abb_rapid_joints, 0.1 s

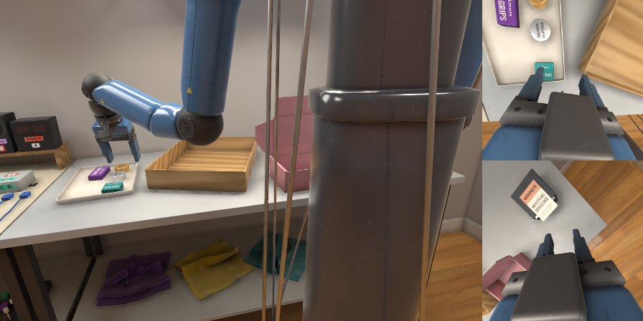R joints 20 2 127 0 -105 0, 465 -357 964, 39 -14 -91, -34 -94 0, 40. L joints 63 4 105 16 -100 -56, 318 555 855, 31 2 -95, 6 -100 0, 71. Torso joints 692. Base. Camera -477 162 1121, 94 4 -34, 4 -100 -3
T_ROB_R: MoveAbsJ [20.1,2.0,127.3,0.1,-105.2,-0.1], vmax, fine, tool0;
T_ROB_R: g_MoveTo 40.2;
T_ROB_L: MoveAbsJ [63.4,4.3,104.9,16.0,-99.7,-55.8], vmax, fine, tool0;
T_ROB_L: g_MoveTo 71.2;
Set_torso [692.5];
Set_base [0.0,0.0,0.0];

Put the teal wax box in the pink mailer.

T_ROB_L: MoveAbsJ [66.7,6.8,100.2,14.8,-96.4,-53.0], vmax, fine, tool0;
Set_base [0.1,0.1,0.0];
